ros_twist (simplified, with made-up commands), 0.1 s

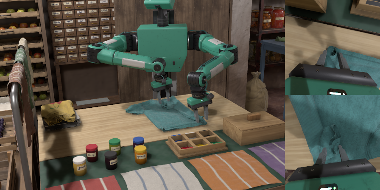R 511 22 819, -6 12 -99, 42 -90 -14, 40. L 758 218 811, -6 14 -99, 41 -90 -15, 40. Base. Camera 2308 104 1462, -94 -11 -32, -10 99 -4

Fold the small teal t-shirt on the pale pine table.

right_twist: {linear: {x: -0.003, y: 0.006, z: 0.000}, angular: {x: -0.52, y: -0.26, z: 0.01}}
right_gripper: {position: 0.043}
left_twist: {linear: {x: -0.003, y: -0.001, z: 0.005}, angular: {x: -0.54, y: -0.28, z: -0.01}}
left_gripper: {position: 0.044}
cmd_vel: {linear: {x: 0.000, y: 0.000}, angular: {z: 0.00}}
